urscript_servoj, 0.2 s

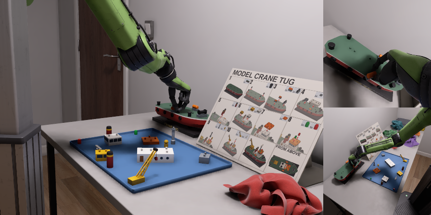R joints 9 31 74 -62 56, 492 -477 88, 0 -1 -100, 57 -82 1, 0, tips 14 41 123, 29 58 125, 3 45 122, -10 43 56. Torso joints 871. Base. Camera -889 -443 397, 98 2 -22, 3 -100 2
servoj([0.1600, 0.5379, 1.2913, -1.0800, 0.9823])
rq_move(255)
set_thumb([0.014, 0.041, 0.123])
set_index([0.029, 0.058, 0.125])
set_middle([0.003, 0.045, 0.122])
set_ring([-0.010, 0.043, 0.056])
set_torso([0.871])
set_base([0.000, 0.000, 0.0000])

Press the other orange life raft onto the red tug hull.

servoj([0.1702, 0.5292, 1.2374, -1.0418, 0.9748])
set_thumb([0.023, 0.065, 0.112])
set_index([0.021, 0.039, 0.117])
set_middle([0.005, 0.039, 0.119])
set_ring([-0.010, 0.043, 0.057])
